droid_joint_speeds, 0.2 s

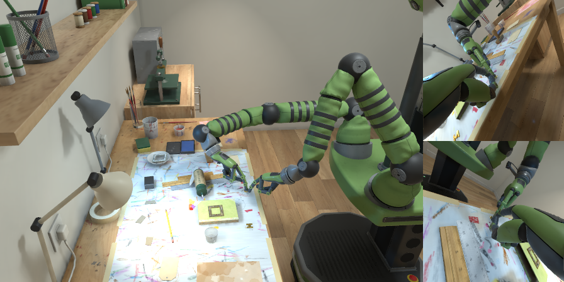R joints 9 90 77 46 -50 98 -107, 676 36 7, -4 24 -97, -82 55 17, 0, tips 35 92 109, 31 117 144, 5 30 68. L joints -60 51 -65 138 135 48 -154, 541 135 7, 24 4 -97, -78 60 -17, 0, tips 35 -91 108, 28 -116 144, 5 -30 68. Torso joints 331. Camera 791 1174 906, -3 -86 -51, -100 5 -1

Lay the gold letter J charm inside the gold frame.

[0.11, -0.05, 0.03, 0.20, 0.02, -0.14, 0.14, 1.00, 0.000, 0.000, 0.000, 0.000, 0.000, 0.000, 0.000, 0.000, 0.000, 0.05, -0.09, -0.03, -0.05, -0.23, 0.00, 0.01, 1.00, 0.000, 0.000, 0.000, 0.000, 0.000, 0.000, 0.000, 0.000, 0.000, 0.000]
